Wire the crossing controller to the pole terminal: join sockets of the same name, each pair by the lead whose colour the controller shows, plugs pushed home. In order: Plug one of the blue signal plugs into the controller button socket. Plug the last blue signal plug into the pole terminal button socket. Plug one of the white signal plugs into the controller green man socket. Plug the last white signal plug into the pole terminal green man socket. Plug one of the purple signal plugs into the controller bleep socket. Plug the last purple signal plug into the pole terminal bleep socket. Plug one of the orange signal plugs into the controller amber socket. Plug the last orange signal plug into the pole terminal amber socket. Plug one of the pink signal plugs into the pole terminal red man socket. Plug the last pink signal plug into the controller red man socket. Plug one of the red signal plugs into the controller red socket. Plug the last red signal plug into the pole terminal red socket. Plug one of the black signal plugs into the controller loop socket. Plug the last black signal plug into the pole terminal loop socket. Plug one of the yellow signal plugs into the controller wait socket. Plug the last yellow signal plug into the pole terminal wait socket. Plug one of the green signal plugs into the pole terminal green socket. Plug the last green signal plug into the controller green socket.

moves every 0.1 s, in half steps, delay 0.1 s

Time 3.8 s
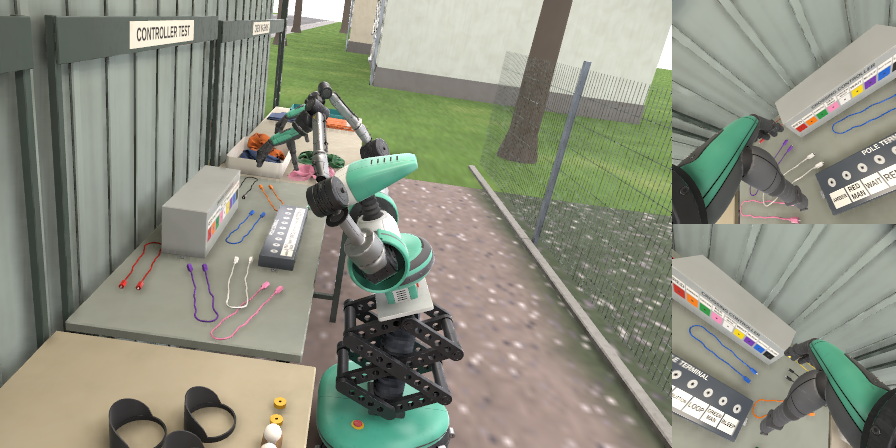C520 R470610774500600500400500502096t515488623i521606624m504606625r487607622l472604602e554619790 L465613678499600500600501497096t515512623i521394624m504394625r487393622l472396602e506611607

hold
Lm500502500
Li498500500m500519499r500511501l500502501
Li496500500m500544485r500542494l502524507
Li495500500m501555462r502563467l506554496
Lm502541456r503551448l507561468
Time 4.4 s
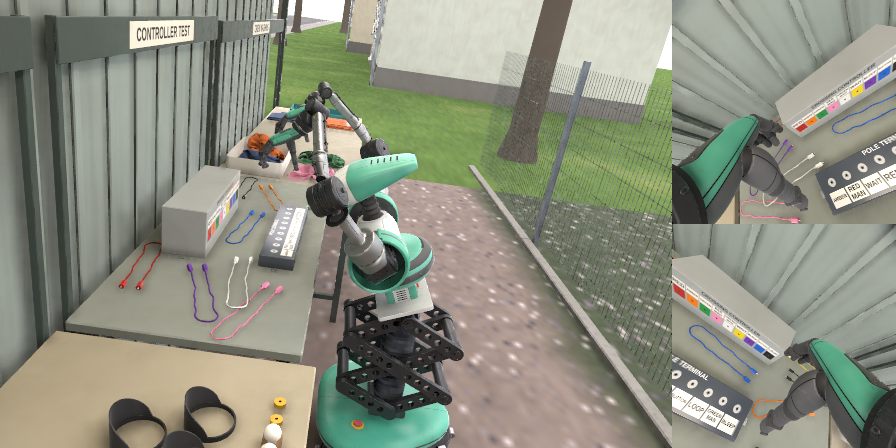C520 R470610774500600500400500502096t515488623i521606624m504606625r487607622l472604602e554619790 L465613678499600500600501497086t515512623i518395624m504428617r487423620l473411608e506611607

Li498500500m502517469r502523457l505538455
Lm501504488l501510466
Lm500501494l500499484
Lm500500495r500500498
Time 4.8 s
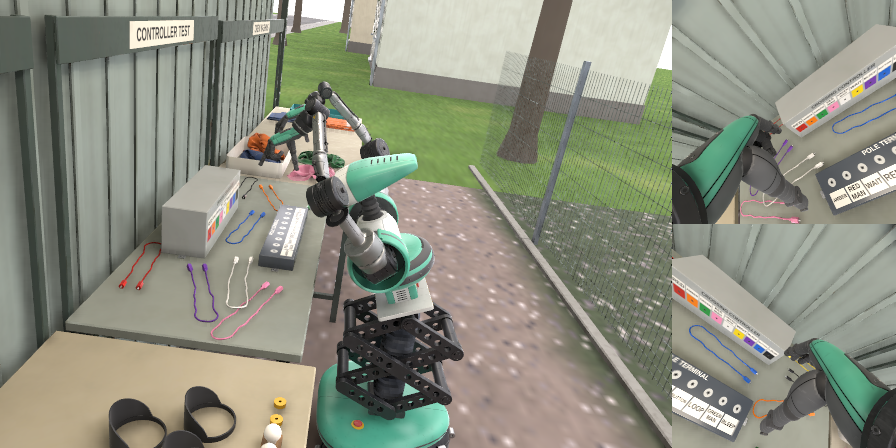C520 R470610774500600500400500502096t515488623i521606624m504606625r487607622l472604602e554619790 L465613678499600500600501497071t515512623i515395624m506456579r490461571l478461564e506611607

Rm500498500 Lr500499496l501500496
Ri498500500m500481499r500489501l500498501 Lm500500499r500500498
Ri496500500m500456485r500458494l502476507 Lr500500498
Ri495500500m502445462r502437467l506446496 Lr500500499
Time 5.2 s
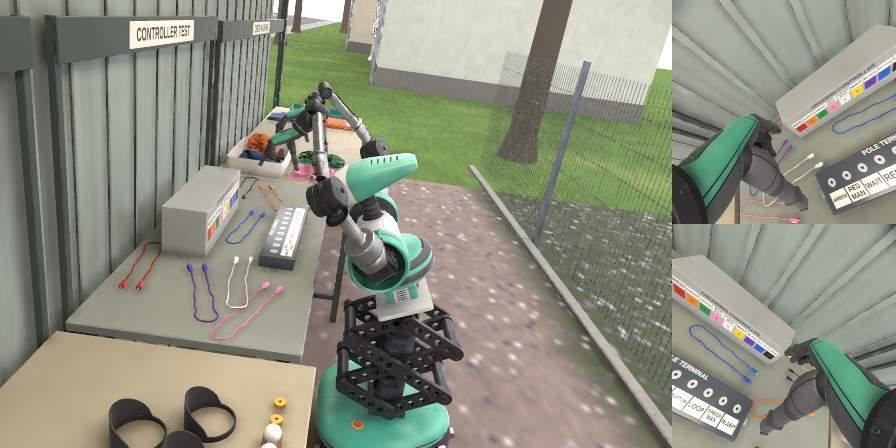C520 R470610774500600500400500502096t515488623i520606624m504594625r487599622l472602603e554619790 L465613678499600500600501497072t515512623i515394624m506456574r490460568l479461560e506611607

Rm502459456r503450448l507439468
Ri498500500m502483469r502477457l505462455
Rl501489465
Rm500499494l500500486
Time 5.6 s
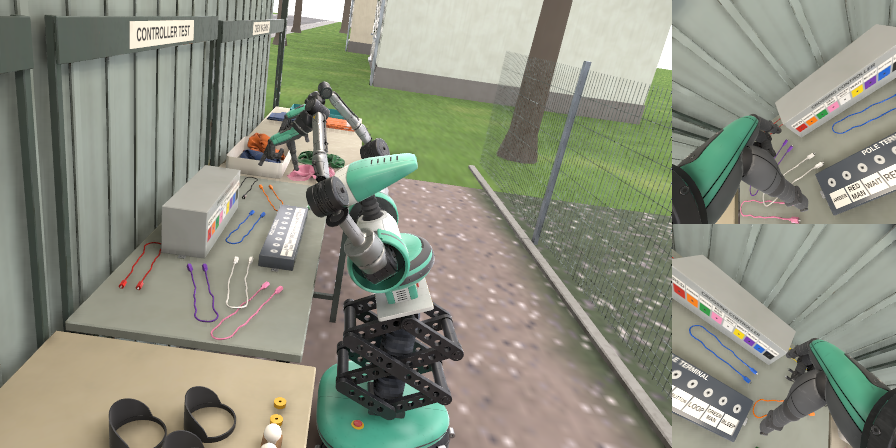C520 R470610774500600500400500502072t515488623i516605624m506544579r490540572l479538570e554619790 L465613678499600500600501497072t515512623i515394624m506457575r490460567l479461559e506611607

Rm500500496r500500498l500502495
Rr500500498l500501497 E502510
Rr500500498 E506535
Rr500500498l501500499 E511568
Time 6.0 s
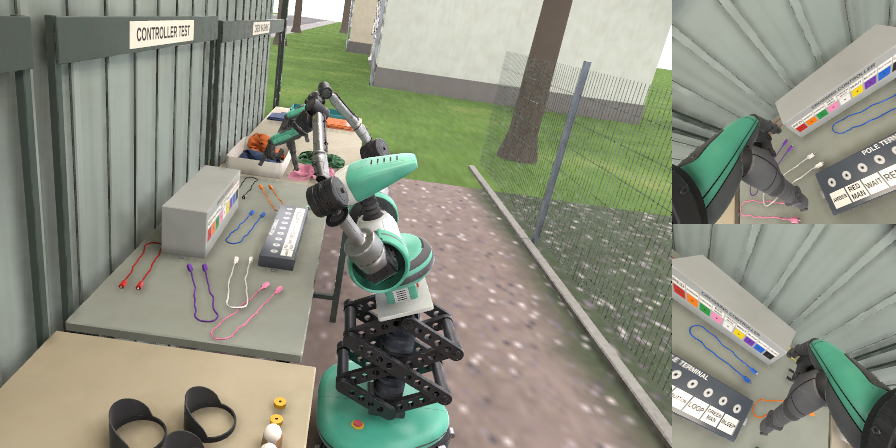C520 R470610774500600500400500502072t515488623i515605624m506544575r490539569l478539561e554619790 L465613678499600500600501497072t515512623i515394624m506457575r490460567l479461559e506611607

Rl501500499 E515594
E517601
Rr500501499 E515586
E509556
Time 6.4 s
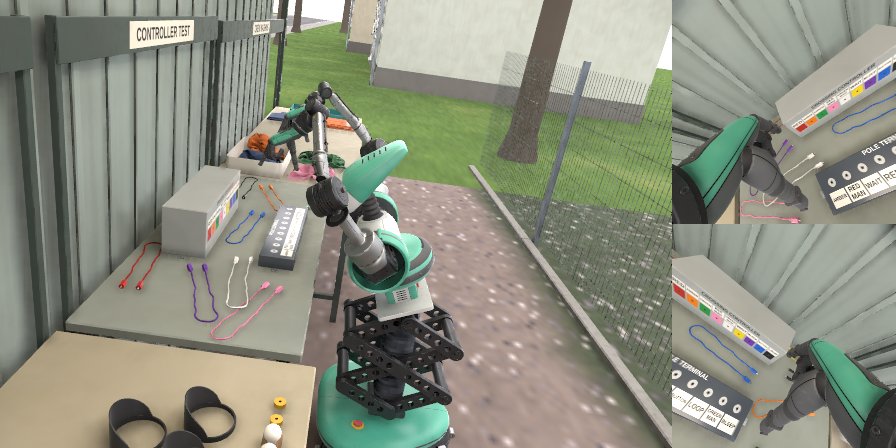C520 R470610774500600500400500502072t515488623i515605624m506544575r490539567l479539560e554619790 L465613678499600500600501497072t515512623i515394624m506457575r490460567l479461559e506611607

Rr500501499
hold
hold
hold
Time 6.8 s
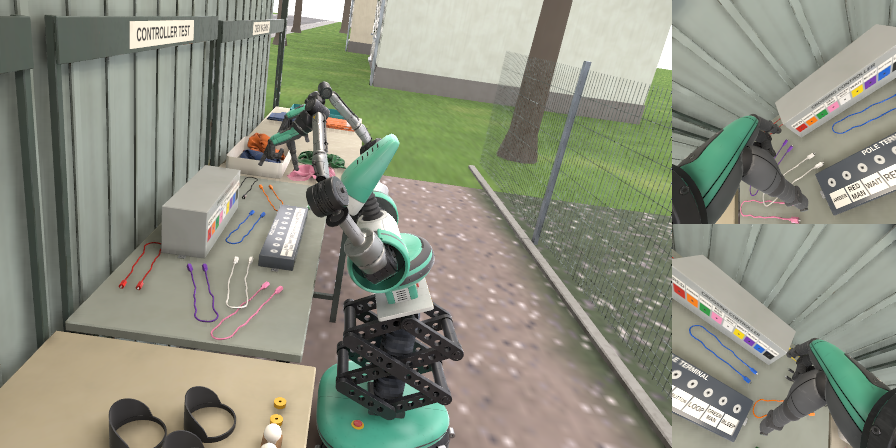C520 R470610774500600500400500502072t515488623i515605624m506544575r490540567l479539560e554619790 L465613678499600500600501497072t515512623i515394624m506457575r490460567l479461559e506611607

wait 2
R502498500 L502498500
R504492500 L504492500
R506480500e506482500 L504480500500500502500e490494506
R506468500500500502500e512466502 L506468500e486486506
R506458498e516452502 L506458500e492472504
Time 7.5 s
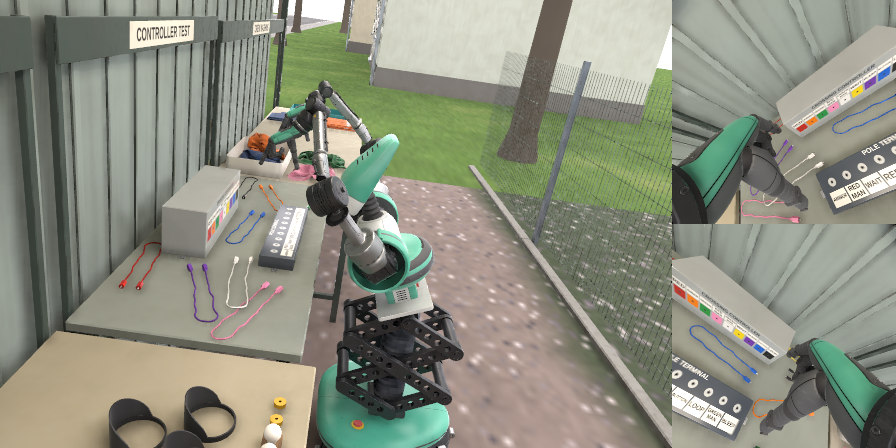C520 R471608774500600500400500502072t515488623i515605624m506544575r490540567l479539560e555615790 L465610678499600500600501497072t515512623i515394624m506457575r490460567l479461559e505609608

R506456500e514446500 L506456498e498466506
R502448500e514440496 L504448500e500462510
R500444500e512436494 L500446500500500500500e502460512
R500448500e514438494 L500448500e506458508
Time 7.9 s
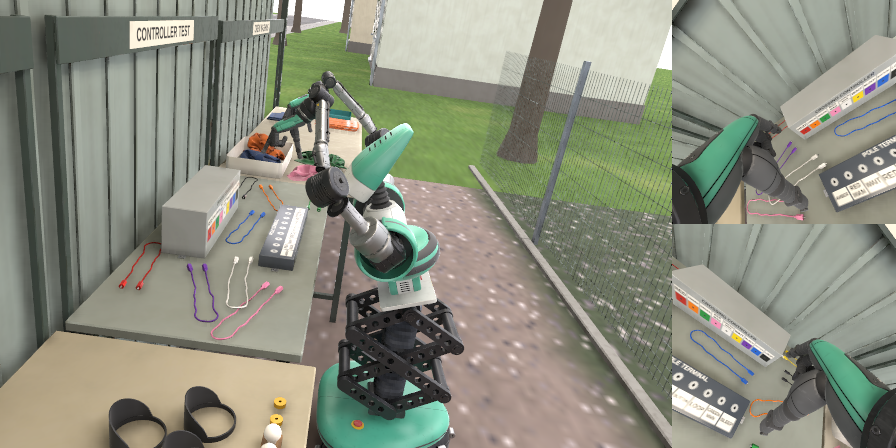C520 R472598774499600500400499502072t515488623i515605624m506544575r490540567l479539560e557606790 L466601678498600500600502497072t515512623i515394624m506457575r490460567l479461559e505604609

R502454500500500502500e514444498 L500454498e506460504
R500458500e512448500 L500458500e506462504
R500458500e510448498 L500458500e506462504
R500460500e510448498 L500458500e508462504
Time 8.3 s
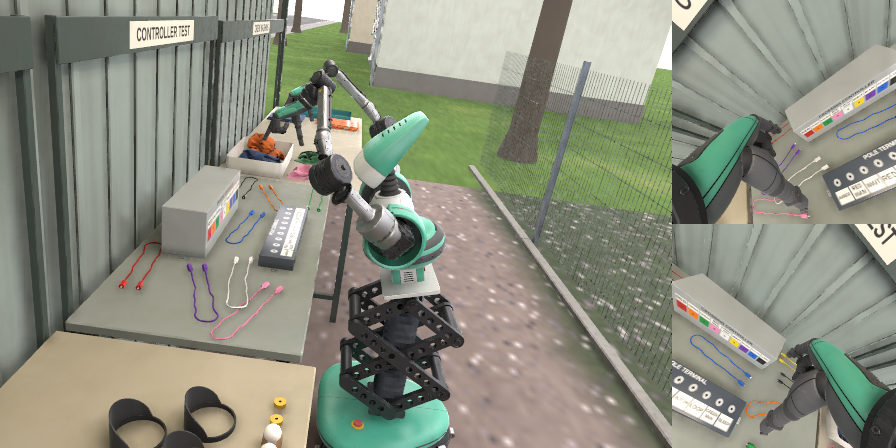C520 R472588774499600500400499502072t515488623i515605624m506544575r490540567l479539560e560594789 L466590678498600500600502497072t515512623i515394624m506457575r490460567l479461559e506595611

R500458500e508448496 L500458500e508462504
R500458500e508448496 L500460500e508462504
R500460500e508450498 L500460500e506464504
R500458498500500500500e506450498 L498458500e506462504
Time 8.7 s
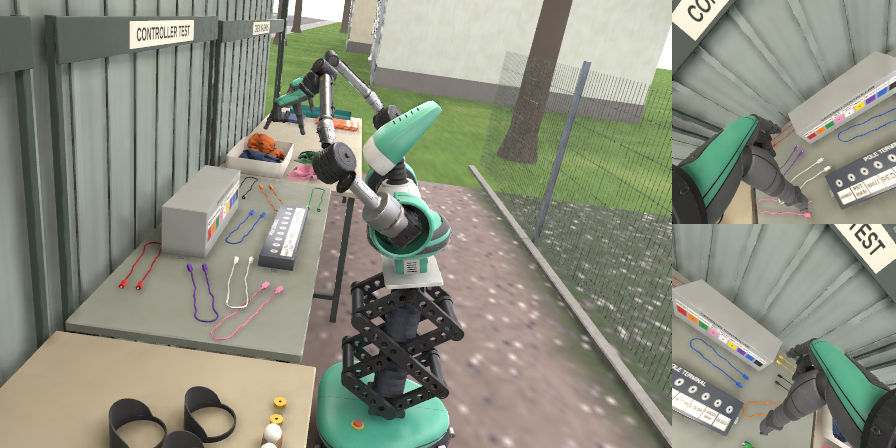C520 R472579774499600500400499502072t515488623i515605624m506544575r490540567l479539560e562583788 L466582678499600500600502497072t515512623i515394624m506457575r490460567l479461559e508587612

R498456500e506448496 L498456500e508460506
R498458500e506448496 L498458500e508462504
R500460500e506450496 L500460500e506464504
R500458500e506452496 L500460500e506464506
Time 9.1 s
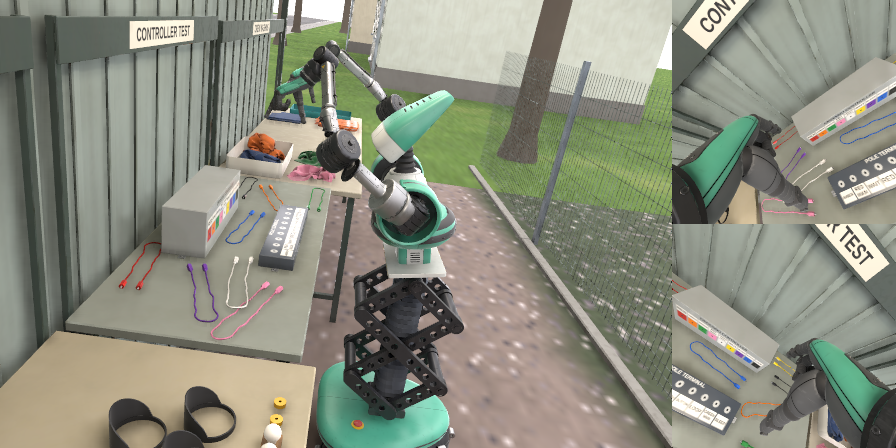C520 R472570774499600500400499502072t515488623i515605624m506544575r490540567l479539560e563569787 L466572678498600500600502497072t515512623i515394624m506457575r490460567l479461559e510577613

R498462500500500500500e504454496 L500462500e506466506
R498462500e502454496 L498462500e506466506
R498462498e504454498 L496462500e504466506
R498458498e504452496 L498458500e504464508
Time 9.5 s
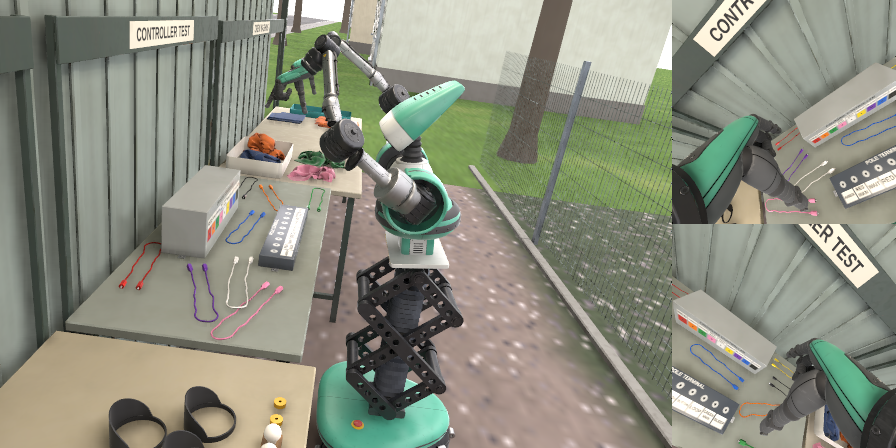C520 R471562774499600500400499502072t515488623i515605624m506544575r490540567l479539560e564562786 L466565678498600500600502497072t515512623i515394624m506457575r490460567l479461559e511571614

R498460500e502454496 L500458500e504466508
R500462500e500456496 L500462500e502468508
R498462500500500500500e500458498 L498464500500500498500e502470508
R498466500e500458500 L496466498e500472508
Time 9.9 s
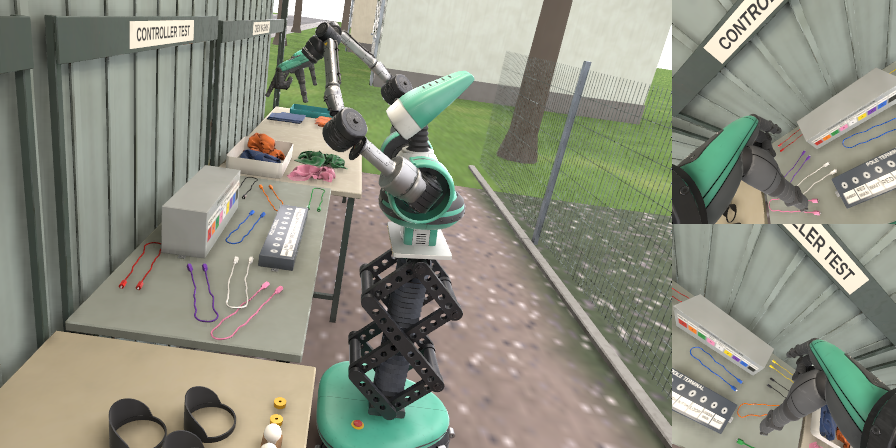C520 R471554774499600500400499502072t515488623i515605624m506544575r490540567l479539560e564553785 L466556678498600500600502497072t515512623i515394624m506457575r490460567l479461559e512564616

R498472500e502460502 L496472500e498476504
R498482500500500498500e502470504 L498480500e496484502
R498490500 L498490500
L498498500
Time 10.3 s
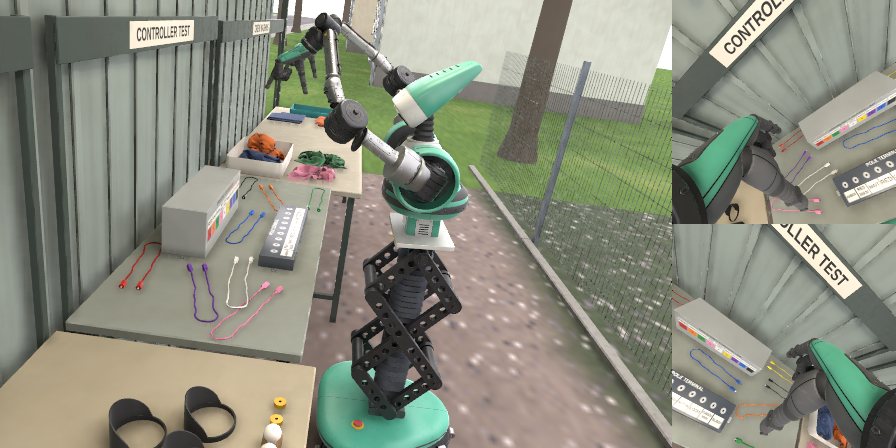C520 R470548774500600500400500502072t515488623i515605624m506544575r490540567l479539560e565545785 L465550678499600500600501497072t515512623i515394624m506457575r490460567l479461559e511559617

hold
hold
R502496500
hold
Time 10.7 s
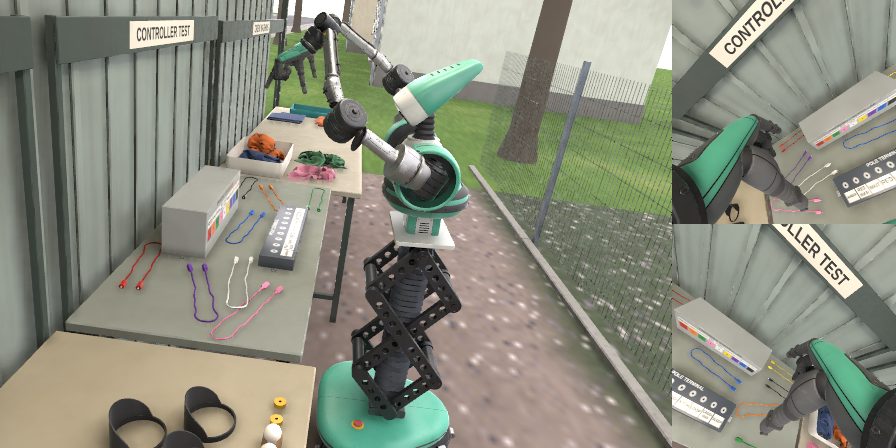C520 R470548774500600500400500502072t515488623i515605624m506544575r490540567l479539560e564544785 L464551678499600500600501497072t515512623i515394624m506457575r490460567l479461559e511559617

B500498500
B502492500
B503483500
B505474500
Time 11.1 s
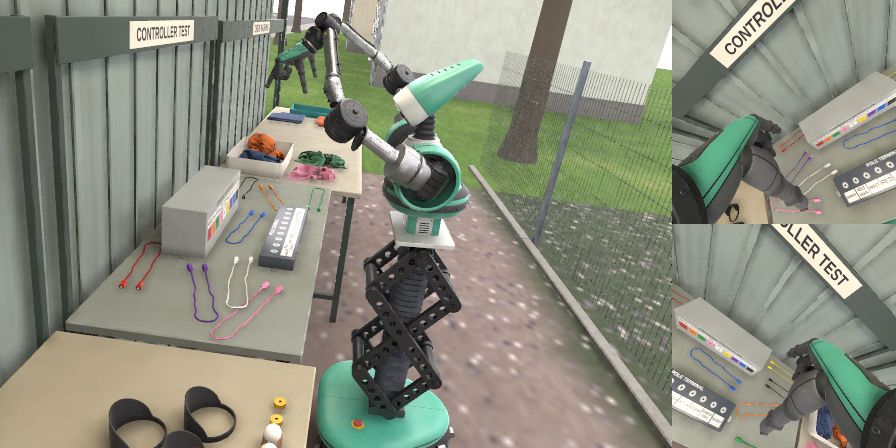C520 R470548774500600500400500502072t515488623i515605624m506544575r490540567l479539560e564544787 L465550678499600500600501497072t515512623i515394624m506457575r490460567l479461559e511559618

B507465500
B508458500
B509452500
B510447500
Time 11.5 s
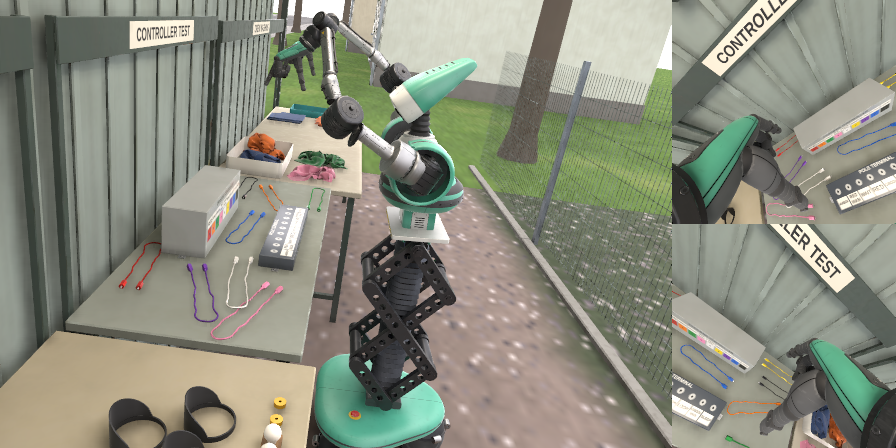C520 R468548788500600500400500502072t515488623i515605624m506544575r490540567l479539560e562544800 L462550692499600500600501497072t515512623i515394624m506457575r490460567l479461559e509559632

B512443500
B512440500
B512438500
B512436500
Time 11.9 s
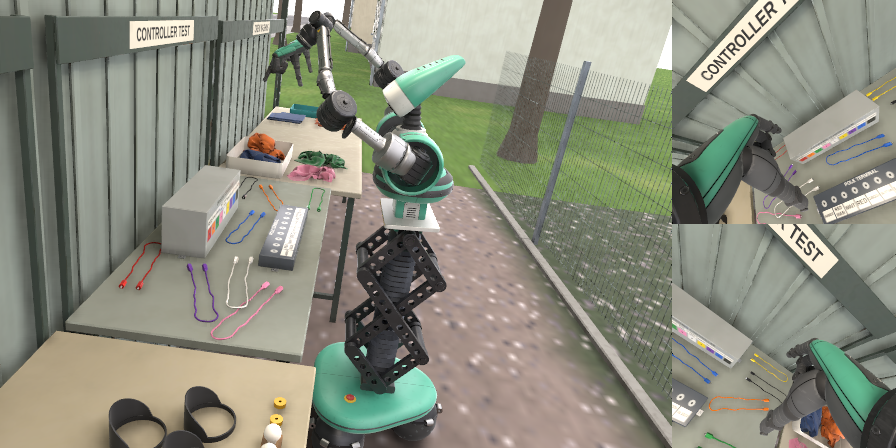C520 R464548811500600500400500502072t515488623i515605624m506544575r490540567l479539560e558544824 L458550715499600500600501497072t515512623i515394624m506457575r490460567l479461559e505559655

B512437500
B512439500
B511442500
B510446500
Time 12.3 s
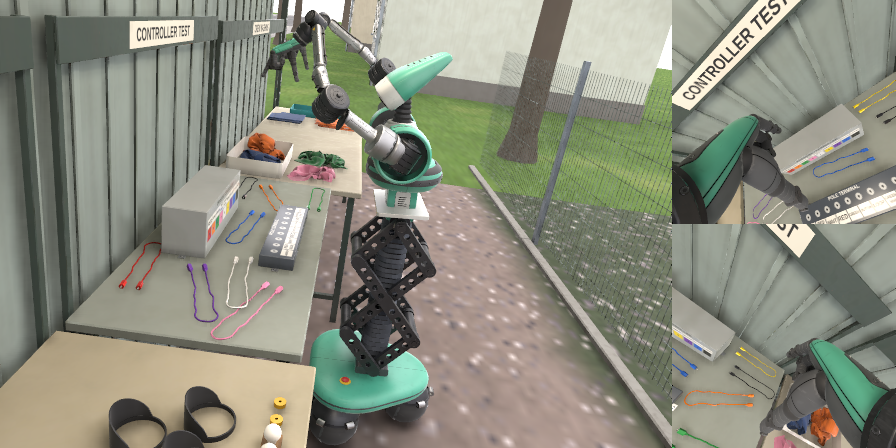C520 R459548839500600499400500502072t515488623i515605624m506544575r490540567l479539560e554544850 L454550743499600500600501497072t515512623i515394624m506457575r490460567l479461559e500559682

B509452500
B508459500
B507466500
B505473500
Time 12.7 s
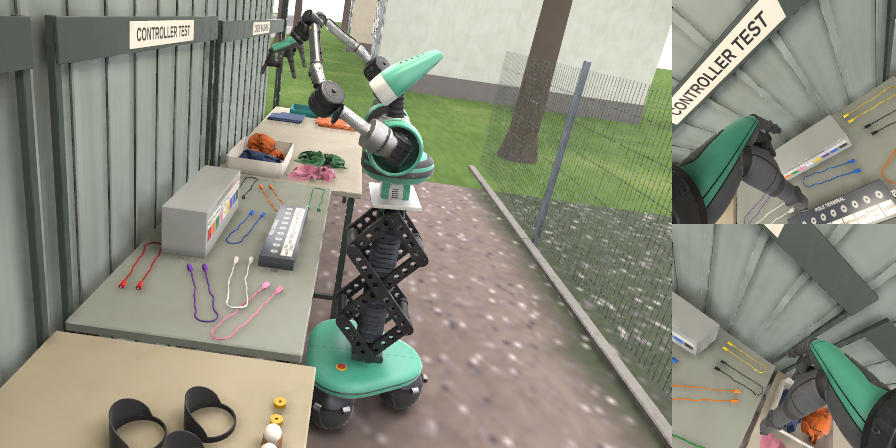C520 R456548860500600499400500502072t515488623i515605624m506544575r490540567l479539560e550544871 L450550764499600500600501497072t515512623i515394624m506457575r490460567l479461559e497559702

B504481500
B502490500
hold
hold
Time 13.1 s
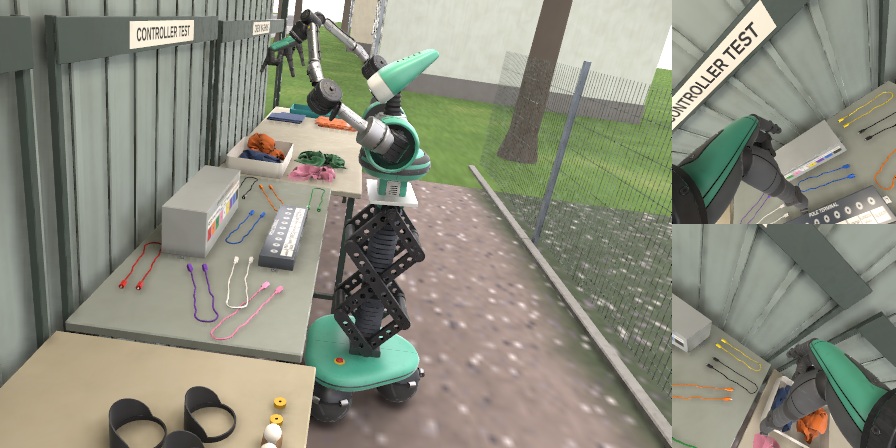C520 R454548869500600499400500502072t515488623i515605624m506544575r490540567l479539560e549544879 L449550773499600500600501497072t515512623i515394624m506457575r490460567l479461559e496559711

hold
hold
hold
hold
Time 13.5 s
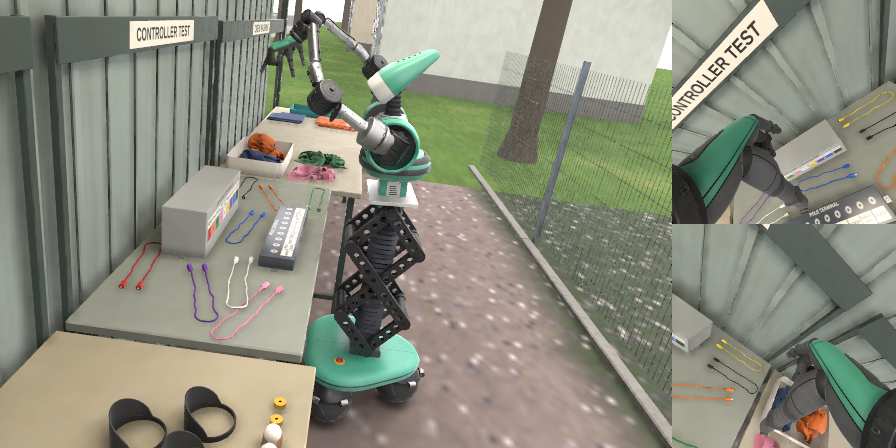C520 R455548867500600500400500502072t515488623i515605624m506544575r490540567l479539560e549544879 L449550771499600500600501497072t515512623i515394624m506457575r490460567l479461559e496559711

R500500504
R504502512
R511506532498502500500
R520516559496506502500
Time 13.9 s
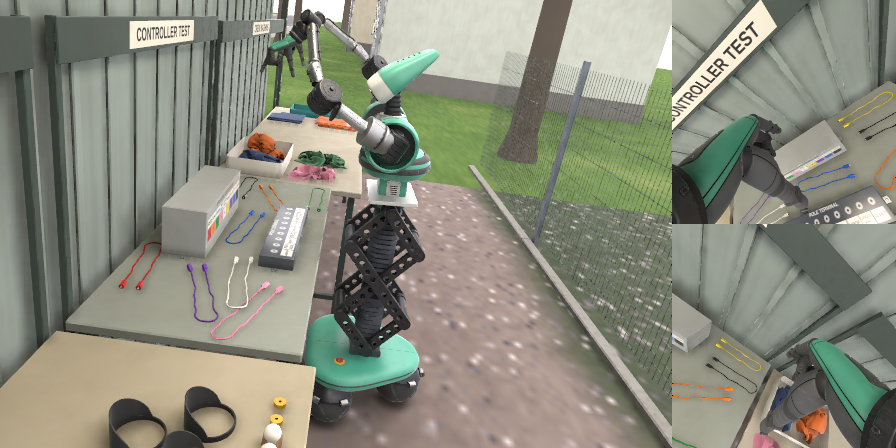C520 R455548869500600500400500502072t515488623i515605624m506544575r490540567l479539560e549545880 L449550772499600500600501497072t515512623i515394624m506457575r490460567l479461559e496559711

R526528583496508502500
R533540599494506500500
R535556609492504498500
R537574609490504498500e531568545
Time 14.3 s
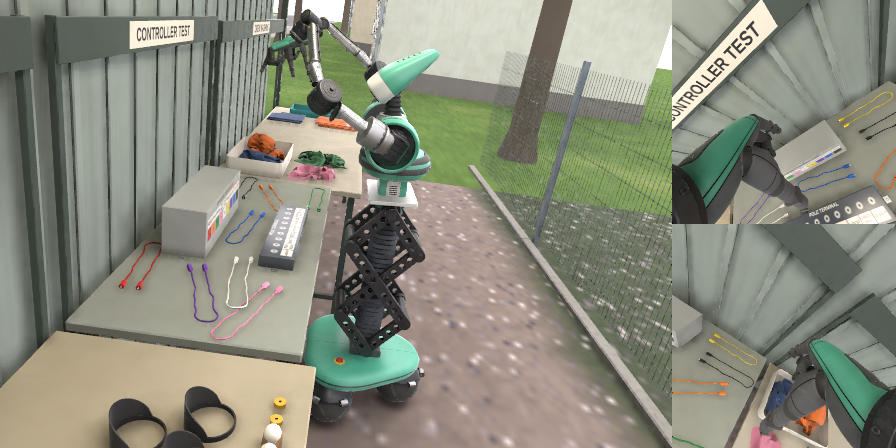C520 R461555887499600495400500506072t515488623i515606624m506544575r490540567l479539560e555556889 L449550772499600500600501497072t515512623i515394624m506457575r490460567l479461559e496559711

R535594603490502496500
R531612589488498496500
R522628573486494494500
R511640550486490494500
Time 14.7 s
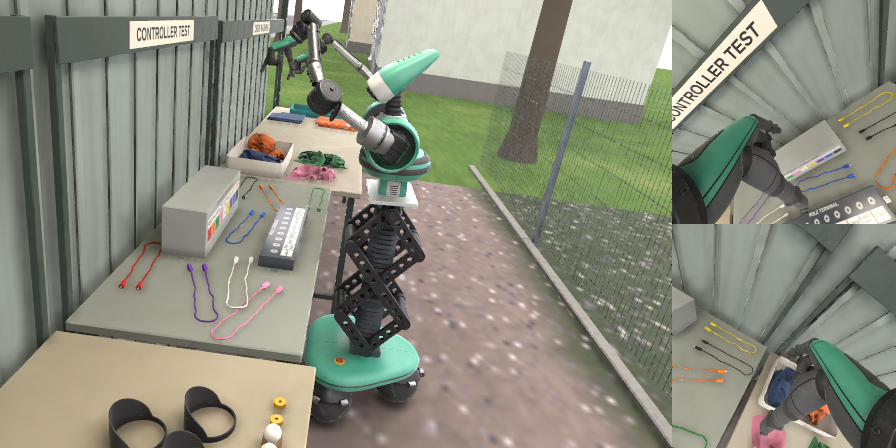C520 R467576907501599486400502506072t515488623i515606624m506544575r490540567l479539560e560576898 L449550771499600500600501497072t515512623i515394624m506457575r490460567l479461559e496559711

R497646522486484494500
R482644493486478494500e480606507 Le500502500
R471636467488474496500e468602497
R460622441490470498500e458600487
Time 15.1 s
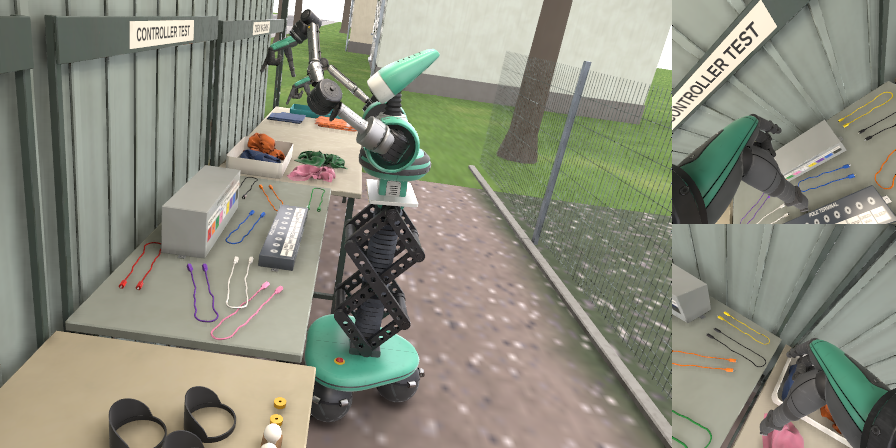C520 R467603911506597477400505496072t515488623i515605624m506544575r490540567l479539560e557594900 L449550772499600500600501497072t515512623i515394624m506457575r490460567l479461559e496559711

R456608427492468500500e451592479
R452588415494468502500e447578473
R451572411494468502500e447566469
R456554413496472504500e451552469
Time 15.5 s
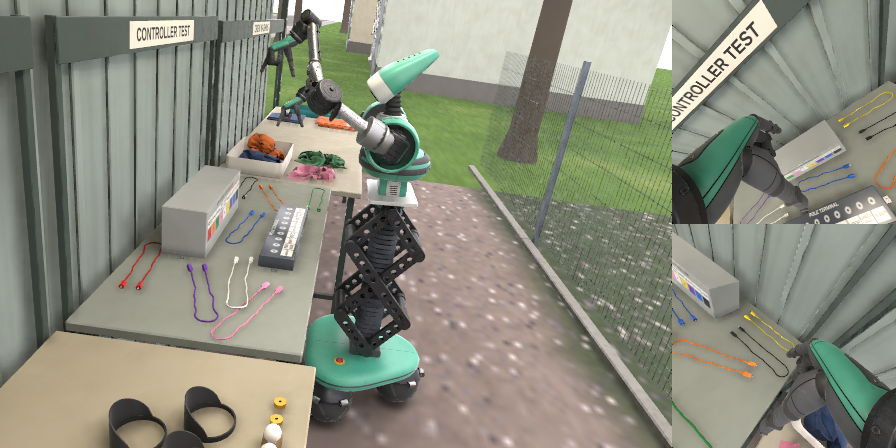C520 R457627894512596473405504470072t515488623i515606624m506544575r490540567l479539560e545616895 L449550772499600500600501497072t515512623i515394624m506457575r490460567l479461559e496559711

R464538423498476504500e457542471
R472524435498480504500e467530477
R481516453498486504500e475522483
R489508472498492504500
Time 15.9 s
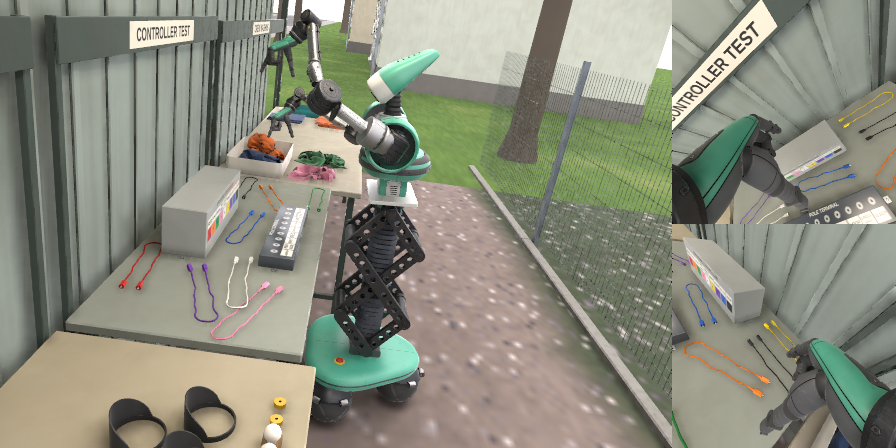C520 R450635880515595474410502455072t515488623i515606624m506544575r490540567l479539560e538622890 L449550771499600500600501497072t515512623i515394624m506457575r490460567l479461559e495559711

R496502490
hold
hold
hold
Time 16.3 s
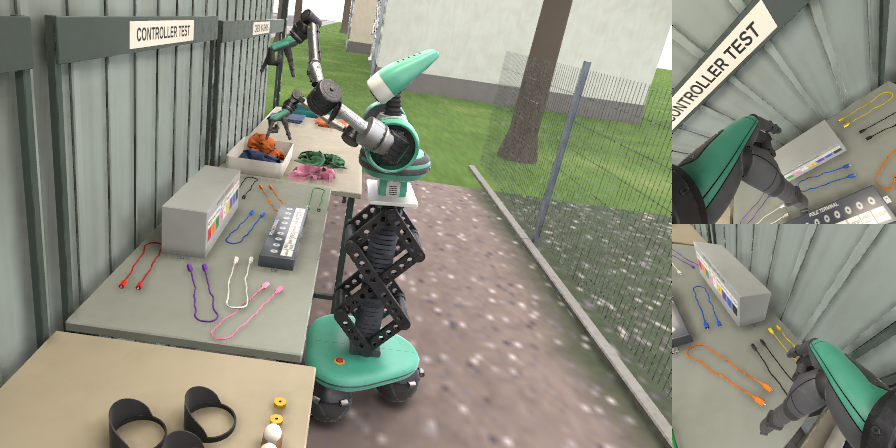C520 R448636876514595474412500452072t515488623i515606624m506544575r490540567l479539560e537624889 L449550771499600500600501497072t515512623i515394624m506457575r490460567l479461559e496559711

Rt500503501i500498501 L500486500t500497501i500502501e508484502
Rt500508501i500492501 L498472500502504500500t500492502i500508502e518466499
Rt500511501i500488501 L492454504508516498500t500489501i500512501e526458499
Rt500512500i500489500 L484452504514528496500t500488500i500511500e522464501
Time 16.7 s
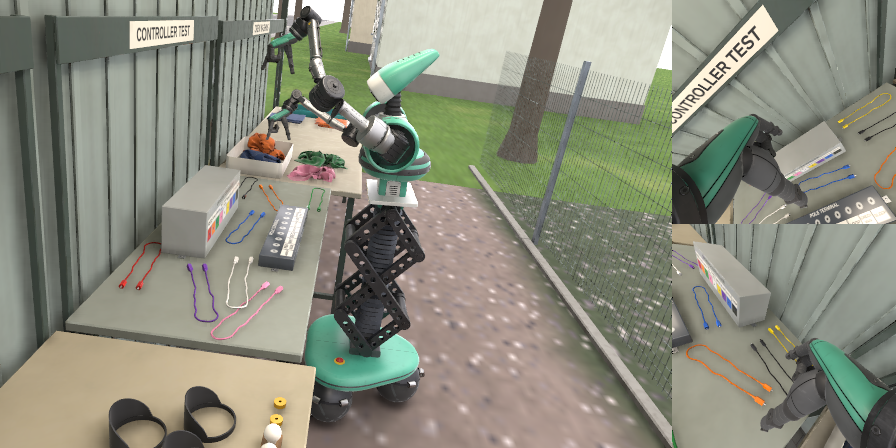C520 R448636877514595474412500452060t515496624i515597626m506544575r490540567l479539560e537623889 L448545772500600502600500492060t515505625i515403626m506457575r490460567l479461559e499554711

Rt500510497i500493498 L474498509518534493500t500491498i500507498e501500482
Rt500510491i500492490 L466558511518536493500t500491493i500508490e477548457
Rt500513483i500488483 L468604509516530496500t500488486i500512483
Ri501489485 L474618505512522498500t500489484i500511484
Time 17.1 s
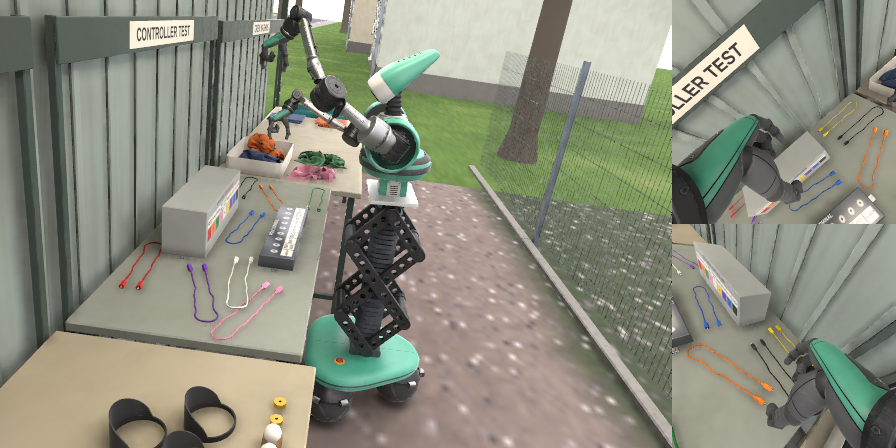C520 R448636877514595474412500452037t516511616i516582616m506544575r490540567l479539560e537623889 L443553774506599513595498469038t516490618i516418616m506457575r490460567l479461559e496560704

Rt501510491i501490492 L482622505508518498500t501491488i501510491
Rt501510497i501490498 L490622504508514498500t501489495i501510498
Rt500505499i500498498m500500499 L492624504506512498500i501505500
Rt501511497i502491496m500500497r500500497l500500498 L492624504506510498500t500496500i500505500
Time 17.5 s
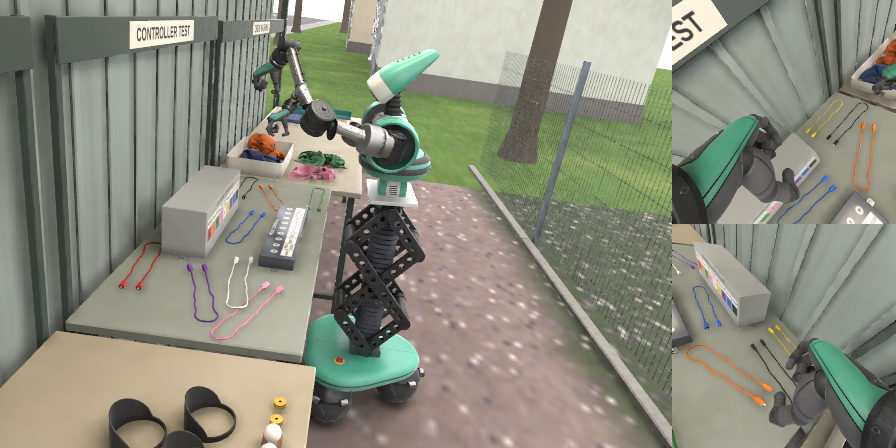C520 R448636877514595474412500452021t517522607i517571608m506544575r490540567l479539560e537623889 L440576775509598517591499459021t517479607i517429608m506457575r490460567l479461559e492575697

Rt500500499i500497500m500499500r500500499l500499500 L492622502504510498500i500502500
Rt500499500m500500501 L492622502504510498500
Rt500499501r500500501l500500501 L492622502504508498500t501498500i500501500
Rt500506498i501492497m500500499r500500499l500501499 L494624502504506498500t500499499i500503499m500500499r500499499
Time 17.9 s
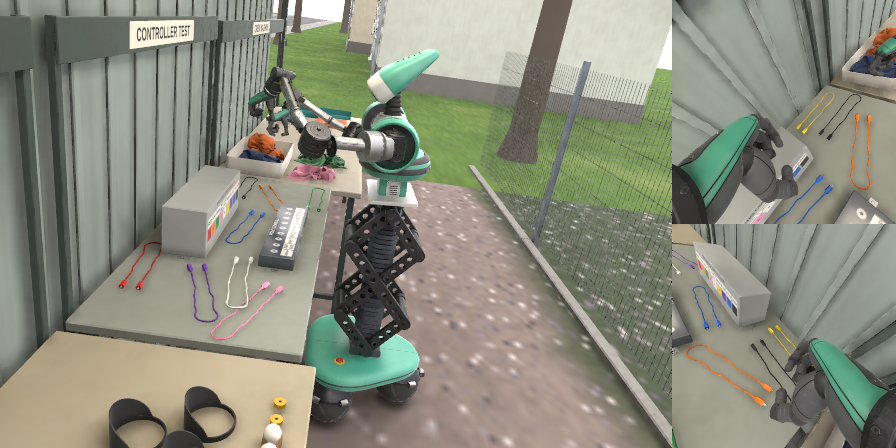C520 R448636877514595474412500452017t516524606i517568608m506543574r490540565l479539559e537623889 L438601776511597519588499453017t516477607i517432608m506457575r490460567l479461559e492591689

Rt500501500i500499500m501500500r500500501l500501500 L496624502504508498500t500494498i501507497m500500497r500500497l500500498e515560476
Rt501500501i500501501m500500501 L496624500504508498500t500499500i500501500m500499500r500500499l500500501
Rm500500501r500500501 L498622500504506500500i500498501m500500501l500500501
Ri500502500 L498622500504506500500t500501501
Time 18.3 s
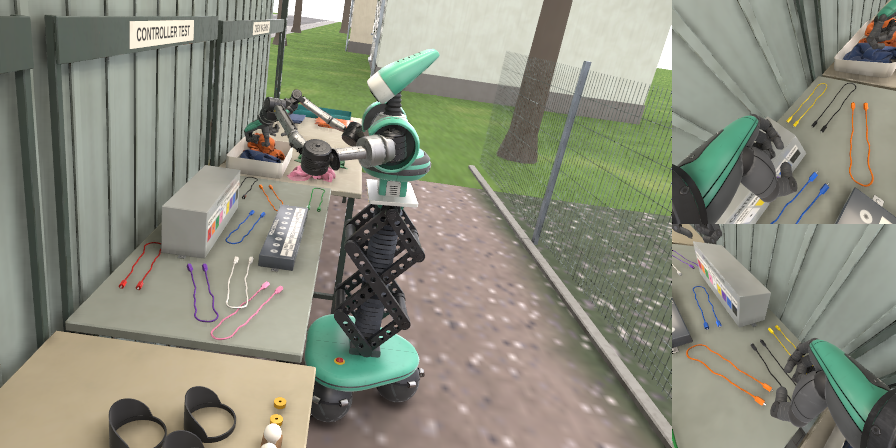C520 R448636877514595474412500452014t517526606i517566608m506543574r490540566l478540559e537623889 L437627777514597521585499448012t517473606i518435607m506456573r490460565l479461559e495604685

L498622500504506500500
L496622500
L498624502502502500500e516544500
L500624502
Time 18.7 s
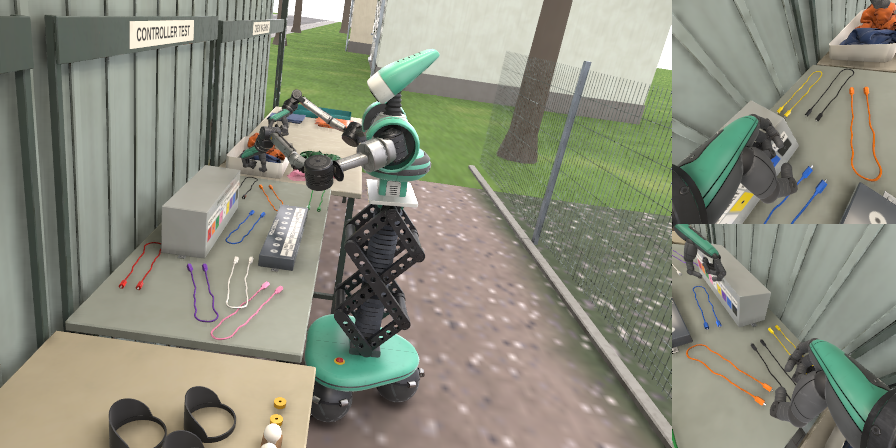C520 R448636877514595474412500452014t518526607i517567608m506543574r490540566l478540559e537623889 L437653777515596523584500445014t517474607i518433608m506457574r490460566l479461560e499617683

L500622500
L500620500500500500500
L500612500
L500600500
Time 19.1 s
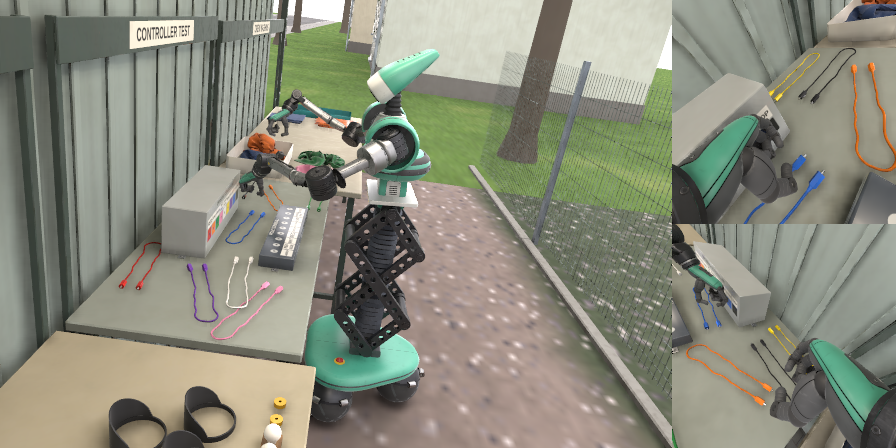C520 R448636877514595474412500452014t518526607i517567607m506543574r490540566l478540559e537623889 L437679777516596523583500445014t517474607i518433608m506457574r490460566l479461560e502626685

L500572500
L500544500
L500520500
hold
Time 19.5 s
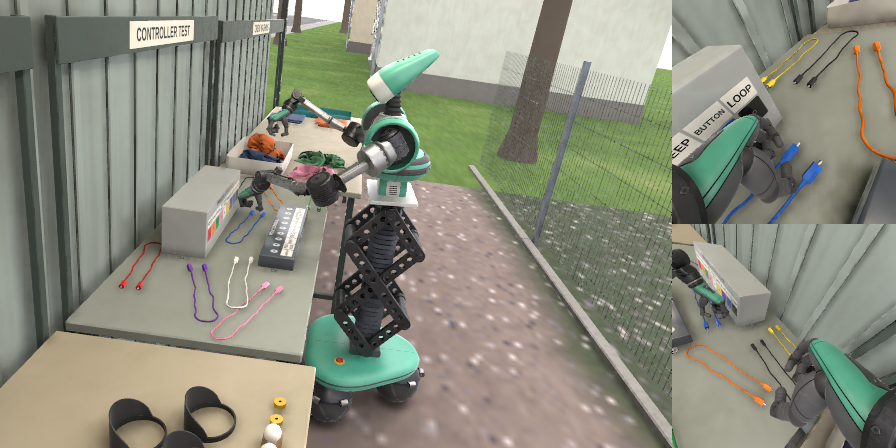C520 R448636877514595474412500452014t518526607i517567607m506543574r490540566l478540559e537623889 L437693777515596523583500445014t517474607i518433608m506457574r490460566l479461560e504632688

hold
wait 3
L500496498
hold
hold
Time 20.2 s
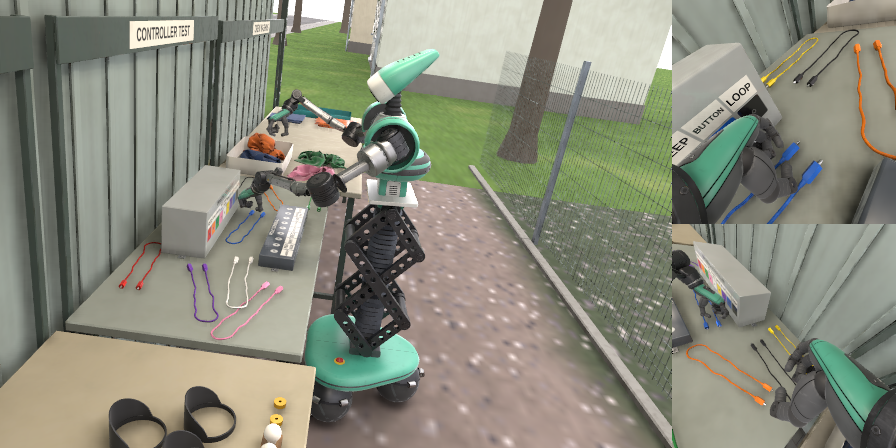C520 R448636877514595474412500452014t518526607i517567607m506543574r490540566l478540559e537623889 L437692777515596523583500445014t517474607i518433608m506457574r490460566l479461560e504632688

hold
L500502502
L498502504500502500500
L496504506
L496504506
